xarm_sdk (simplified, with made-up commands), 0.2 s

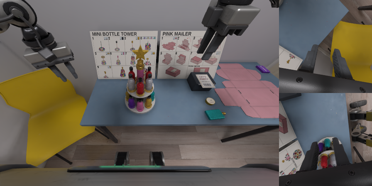R 407 -214 325, 0 0 -100, -100 0 0, 30. L 400 287 227, 0 0 -100, -46 89 0, 32. Base. Head 0 53. Camera 114 0 489, 61 0 -80, 0 -100 0
right.set_servo_cartesian([406.8, -214.3, 324.7, -179.9, 0.1, -90.0])
right.set_gripper_position(229)
left.set_servo_cartesian([399.5, 286.8, 226.7, -179.9, 0.0, -152.8])
left.set_gripper_position(245)
base.move(0.0, 0.0, 0.0)
head.move(-0.1, 52.7)

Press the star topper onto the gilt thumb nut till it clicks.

right.set_servo_cartesian([401.7, -261.6, 315.4, -180.1, -0.1, -90.0])
left.set_servo_cartesian([399.4, 287.0, 226.5, -180.1, 0.1, -152.7])
